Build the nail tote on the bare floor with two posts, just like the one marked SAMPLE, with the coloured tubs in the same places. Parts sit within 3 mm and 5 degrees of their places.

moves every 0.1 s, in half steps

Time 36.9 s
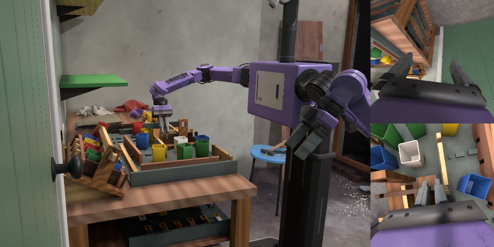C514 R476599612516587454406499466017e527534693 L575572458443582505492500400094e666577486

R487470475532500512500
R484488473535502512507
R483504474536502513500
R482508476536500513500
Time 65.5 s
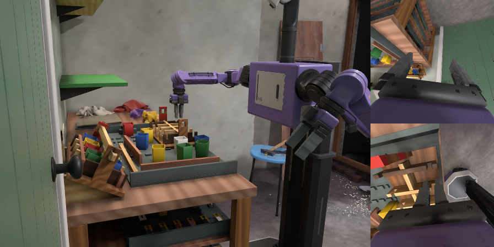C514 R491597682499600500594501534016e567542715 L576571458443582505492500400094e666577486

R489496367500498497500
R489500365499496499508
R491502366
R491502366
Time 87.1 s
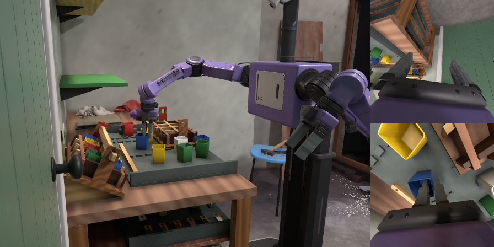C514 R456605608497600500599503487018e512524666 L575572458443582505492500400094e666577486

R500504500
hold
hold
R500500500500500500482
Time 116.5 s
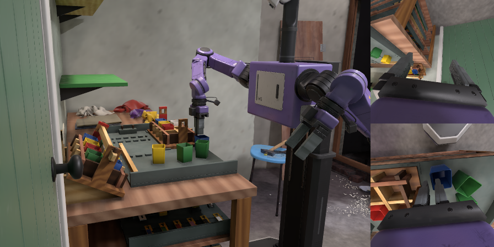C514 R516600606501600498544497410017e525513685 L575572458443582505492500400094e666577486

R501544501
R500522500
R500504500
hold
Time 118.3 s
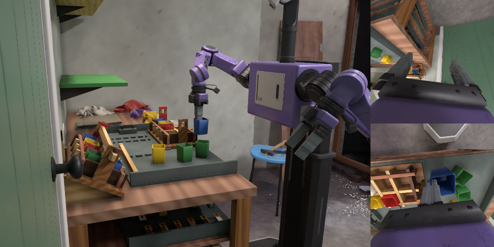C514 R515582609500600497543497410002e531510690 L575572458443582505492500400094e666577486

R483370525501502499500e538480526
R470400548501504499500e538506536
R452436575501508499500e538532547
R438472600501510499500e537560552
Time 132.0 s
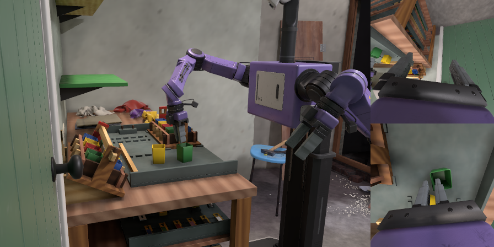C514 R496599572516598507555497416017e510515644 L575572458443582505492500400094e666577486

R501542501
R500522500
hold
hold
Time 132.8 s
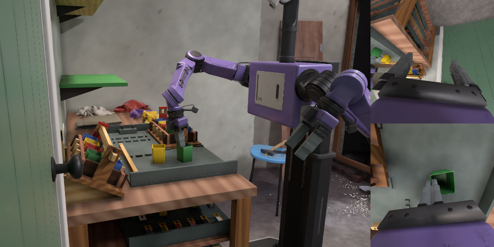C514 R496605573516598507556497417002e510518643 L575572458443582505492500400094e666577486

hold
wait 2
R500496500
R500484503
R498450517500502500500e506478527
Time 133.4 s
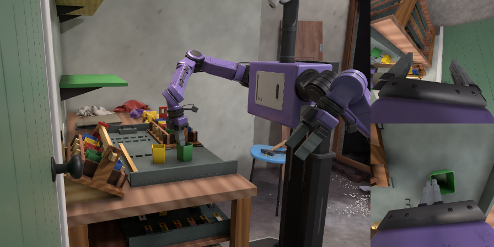C514 R496603573516598507556497417002e510517643 L575572458443582505492500400094e666577486

R495414536e514458547
R492392557500504500500e521450570
R489392573501504499500e527450578
R488396583501506499500e530458580
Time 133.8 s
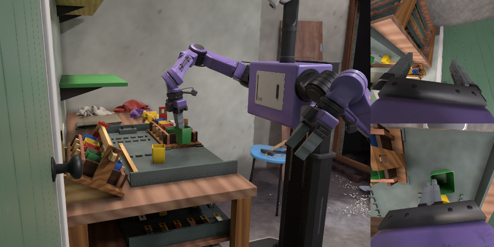C514 R495585583516599506553497416002e513510654 L575572458443582505492500400094e666577486

R487400584
R488400586501504499500
R488406589501504499500
R486428600501506499500e542488580
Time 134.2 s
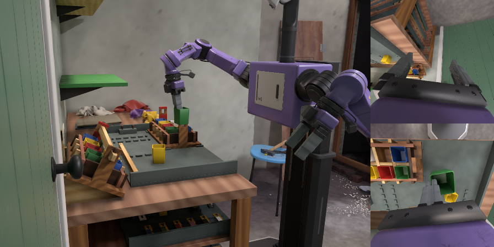C514 R493570596516599506551497414002e520503668 L575572458443582505492500400094e666577486

R484456614501508499500e539508586
R482480626501508499500e539526591
R481494630501508499500e542534588
R479502632503508500500e544542582
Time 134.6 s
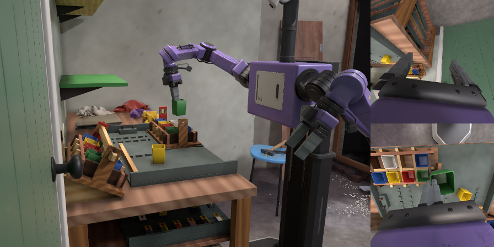C514 R489564620517599504547496412002e528506684 L575572458443582505492500400094e666577486

R481506630503508500500
R481512630503508500500
R482518629501506499500
R481524630501506499500
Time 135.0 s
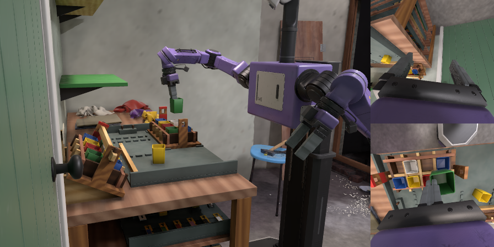C514 R486566643517599504542496409002e536515698 L575572458443582505492500400094e666577486

R481526630501508499500
R481528630503508500500
R482528629503508500500
R481530627503508500500
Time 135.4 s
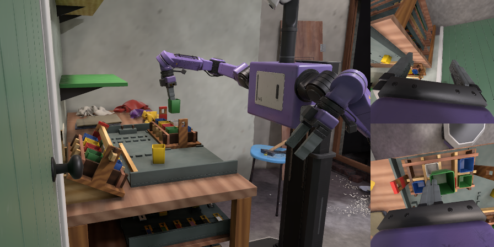C514 R482571666517598503538496407002e544526706 L575572458443582505492500400094e666577486

R480534624503508500500
R484554606
R488572583503504500500
R495562551
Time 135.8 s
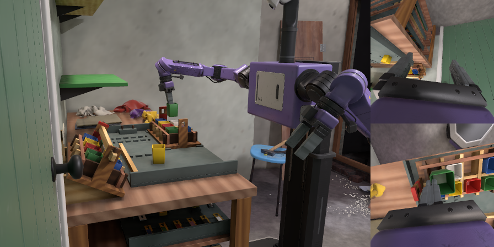C514 R480581684518598503534497406002e549535709 L575571458443582505492500400094e666577486

R497534524
R499510507
R500502500500500500500
hold
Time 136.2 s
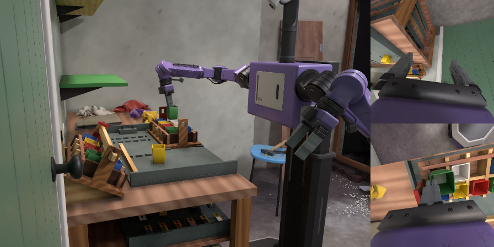C514 R480583686517598504534497406002e550537709 L575572458443582505492500400094e666577486

hold
hold
R503524500
R504550501499500501500
R504574501
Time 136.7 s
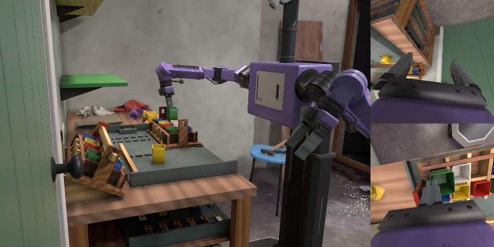C514 R480586686518598503534497406002e550538709 L575572458443582505492500400094e666577486

R500578503
R500568500
R500550500
R499526499
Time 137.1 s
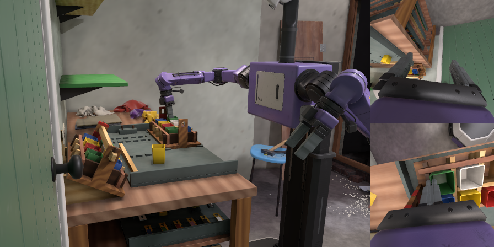C514 R480599686517598503534497406002e550539709 L575571458443582505492500400094e666577486

R500510500
hold
hold
R500502500500500500514
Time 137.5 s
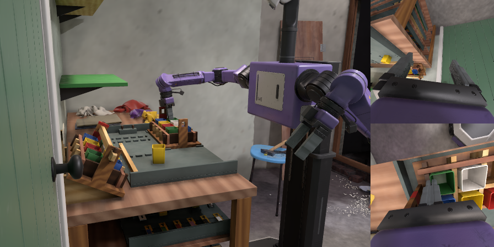C514 R480601686517599503534497406002e550539710 L575572458443582505492500400094e666577486

R500502500500500500508
hold
hold
hold
hold
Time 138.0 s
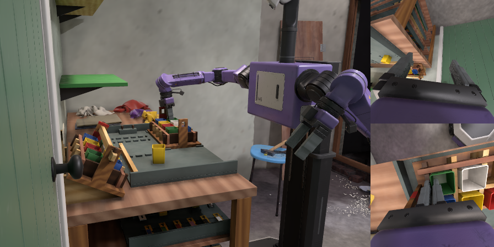C514 R480601686517599503534497406009e550539710 L575572458443582505492500400094e666577486

R500478500
R500456494500498500500
R499440465499490501500
R500442431499480501500
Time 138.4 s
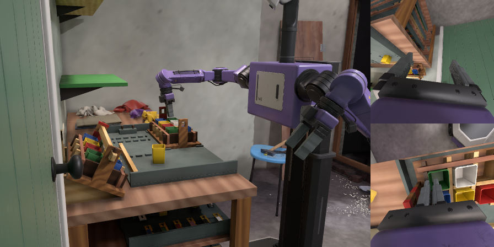C514 R480594683516599503537497407009e550539710 L575571458443582505492500400094e666577486

R500460398497470503500
R499482381497464503500
R498498373496460504500e453436469
R498504370496460504500e445440459
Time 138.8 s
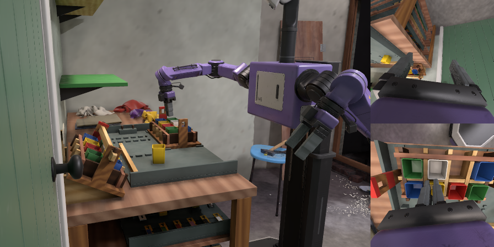C514 R479590662513599505557497418009e543529706 L575572458443582505492500400094e666577486

R499504368493460505500
R499504368493460505500
R499504368495460506500
R499504368495460506508
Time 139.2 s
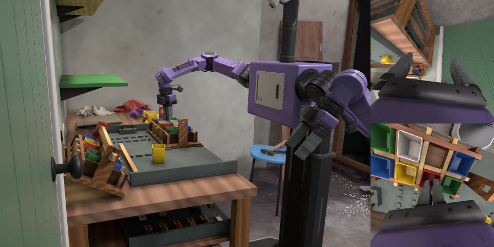C514 R479591638509599506575497434014e533519696 L575572458443582505492500400094e666577486

R499504368495462506500e442468424
R498504367493462505500e444476418
R498504367493460505500e445484414
R497504368495460506500e449486407
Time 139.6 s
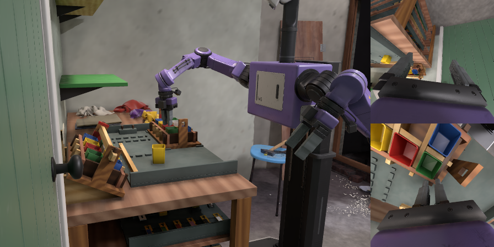C514 R479592615505600505589497455017e522513681 L575572458443582505492500400094e666577486

R498502367495460506500e455492406
R498504367495460506500e460498403
R498502367493460505500e464504401
R498504367493460505500e470508401
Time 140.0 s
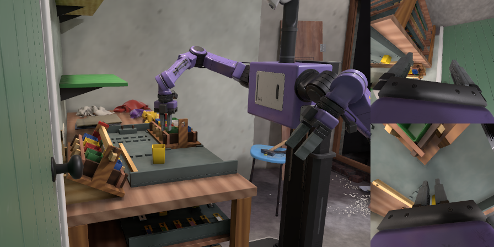C514 R479592594502600504597499475017e514512663 L575572458443582505492500400094e666577486

R498504367495460506500e476512398
R498508370495462506500e480522396
R499526381495466506500
R498542400496470504500
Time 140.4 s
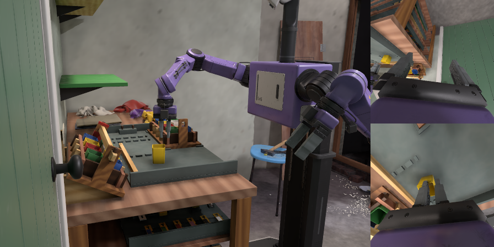C514 R479594571499600502600501499017e510515645 L575572458443582505492500400094e666577486

R499540435496480504500
R497522468
hold
hold
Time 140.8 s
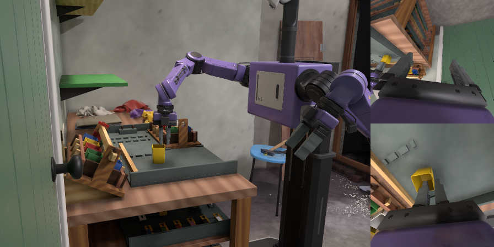C514 R479599562497600500600503507017e510519637 L575572458443582505492500400094e666577486

hold
hold
hold
R500524503499500499500
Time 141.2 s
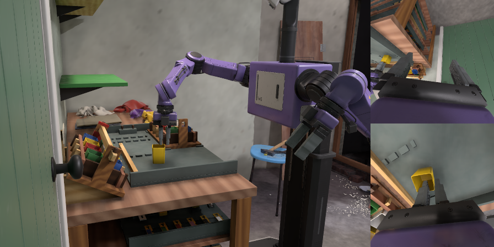C514 R478599562497600500600503507017e510519637 L575572458443582505492500400094e666577486

R502544504
R502544504
hold
hold
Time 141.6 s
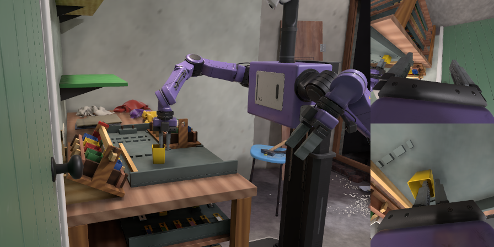C514 R479605563497600500600503507017e509522637 L575572458443582505492500400094e666577486

hold
R501498501500498500482
hold
R500500500
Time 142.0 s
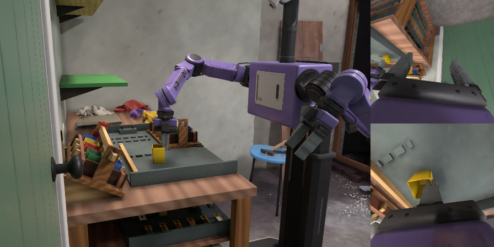C514 R479605563497600499600503508002e509522637 L575572458443582505492500400094e666577486

hold
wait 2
R500496500
R502486504
R504452520e502480528
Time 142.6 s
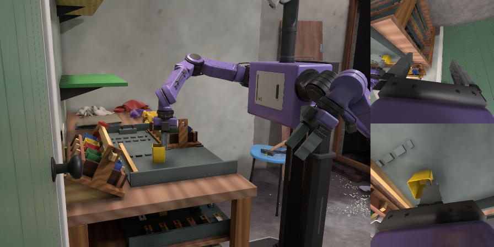C514 R479605563497600499600503508002e509521637 L575572458443582505492500400094e666577486

R509420541500498500500
R514402566500494500500
R519406584500492500500
R521412594501492499500
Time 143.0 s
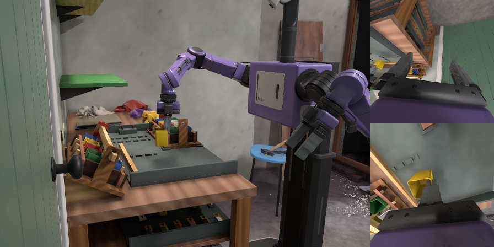C514 R481588575496600499599504512002e511513649 L575572458443582505492500400094e666577486

R523416595501492499500e530466599
R523416595501492499500e536476599
R524418596501492499500e540482597
R523420601501492499500e545486594
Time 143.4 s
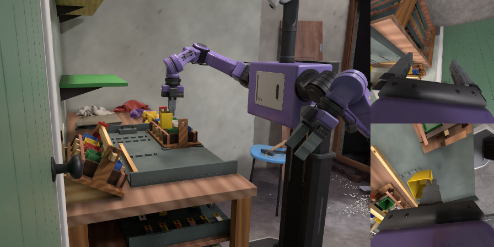C514 R486573592497600498599504516002e518508668 L575572458443582505492500400094e666577486

R525428605501490499500e549494592
R526452612501490499500e552512595
R528476619504490498500e557532601
R529494624504488498500
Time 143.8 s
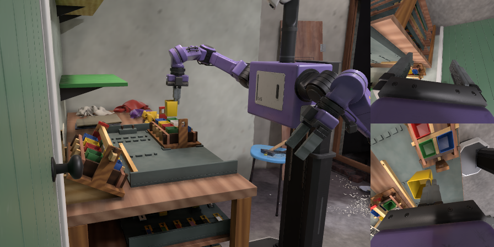C514 R490565612497600498597504522002e527509686 L575572458443582505492500400094e666577486

R529502627501488499500
R529516624501488499500
R528530622501490499500
R528546616503490500500
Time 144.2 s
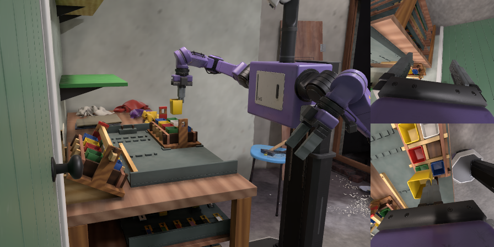C514 R495568634497600498596504529002e540523703 L575572458443582505492500400094e666577486

R525560608503490500500
R521580588503492500500
R515590567501494499500
R511570539
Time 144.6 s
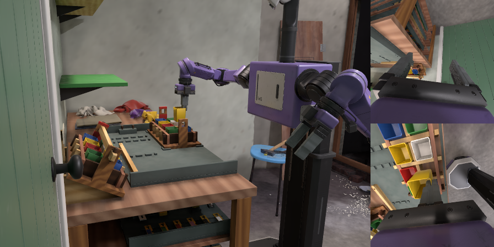C514 R499581649497600498594503534002e554541711 L575571458443582505492500400094e666577486

R505536518
R502510504
hold
hold
hold
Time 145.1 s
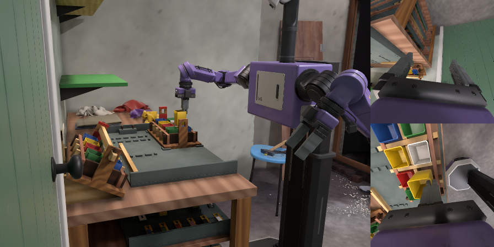C514 R499584650497600499594503534002e557544712 L575572458443582505492500400094e666577486

hold
R501524501
R503550503
R503572503
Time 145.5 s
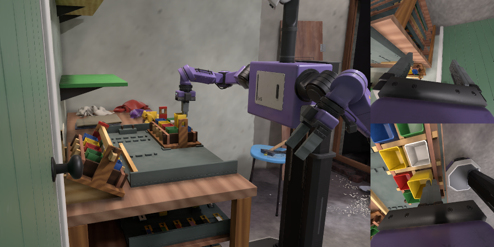C514 R499590650498600499594503534002e558545712 L575572458443582505492500400094e666577486

R501576501
R500566500
R500550500
R500526500
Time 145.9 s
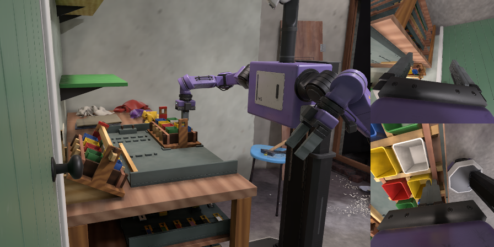C514 R499600650498600499594503534002e559546712 L575572458443582505492500400094e666577486

hold
hold
hold
R500500500500500500514
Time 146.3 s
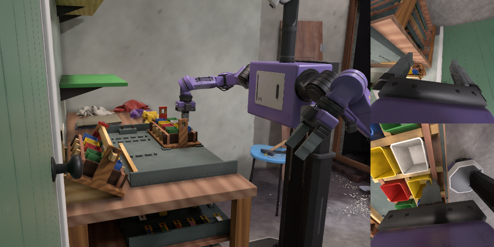C514 R500601650497600498594503534002e559547712 L575572458443582505492500400094e666577486

R500500500500500500508
hold
hold
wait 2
R500456500
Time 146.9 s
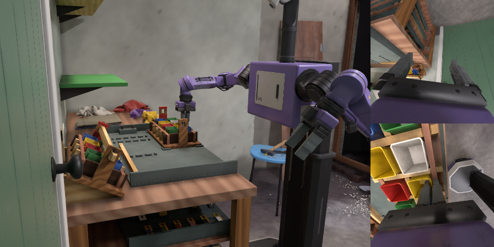C514 R500601650497600498594503534009e559547712 L575572458443582505492500400094e666577486

R500412500
R500376500
R501378499
R501414499
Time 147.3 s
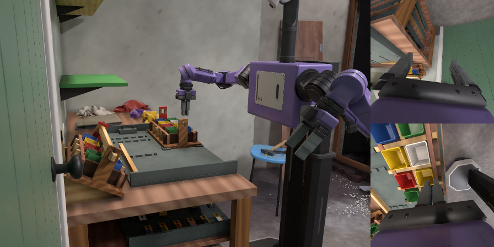C514 R500584650497600498594504534009e558544712 L575572458443582505492500400094e666577486

hold
hold
R499500501
hold
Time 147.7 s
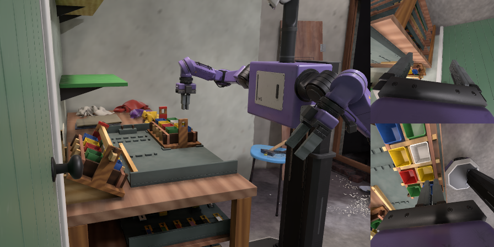C514 R500579650497600498594503534009e556543712 L575572458443582505492500400094e666577486

B500500501
B500500511
B500500528
R500500497 L501500499 B500500544
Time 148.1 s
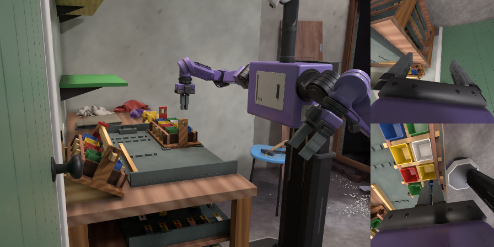C514 R498579647497600498593503537009e553543710 L580571457443582503495500400094e669577488

B500500549
B500500541
R500498500500498500500 B500500523
hold
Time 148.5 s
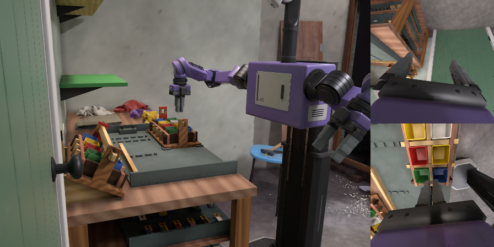C514 R492578632497600498588503547009e539542701 L595572453443582497506500400094e680577494

R499500504500500500500 L497498503
hold
hold
hold
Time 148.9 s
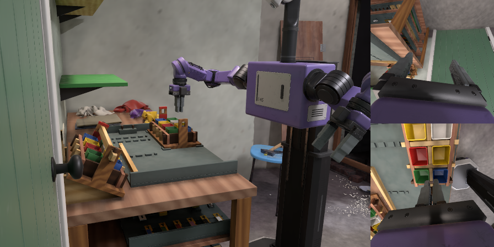C514 R492579633497600498588503547009e540542701 L595571453443582497506500400094e680577494

hold
hold
R475500465496502499512
R453498426491504495518
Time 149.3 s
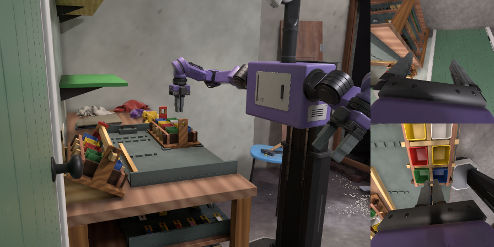C514 R492579632498600498588503547015e539541701 L595571453443582497506500400094e680577494

R435498399490506494500
R431500394488506492500
R433514398488506495500
R436530400486504495500
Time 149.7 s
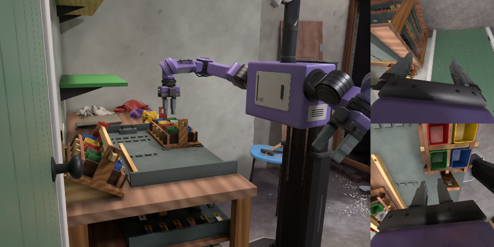C514 R480579614503600492590501544027e524524689 L595572453443582497506500400094e680577494

R439548406487504497500
R441558407487504497500e443486420
R441564407487506497500
R442566408487506497500
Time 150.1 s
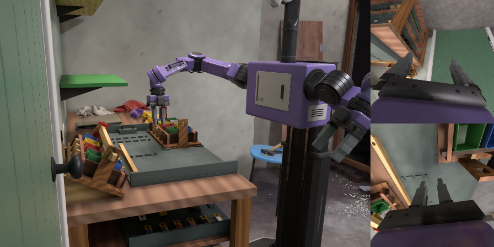C514 R469589597506599485591501541027e512519674 L595572453443582496506500400094e680577494

R441564410487506497500
R441564410487506497500
R441562407487506497500
R439558406487506497500
